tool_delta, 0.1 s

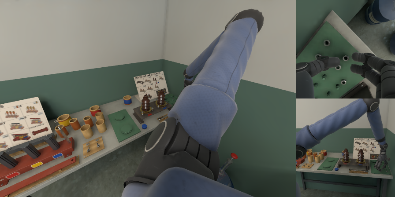R 369 609 849, -1 100 0, -30 0 -95, 24, tips 0 -24 159, 15 23 161, -15 22 160. Base. Head -68 32. Camera 641, 0 53 85, 100 0 0

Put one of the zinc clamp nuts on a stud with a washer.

R499499501500500500501t500499500i500500500m500500500 E501500
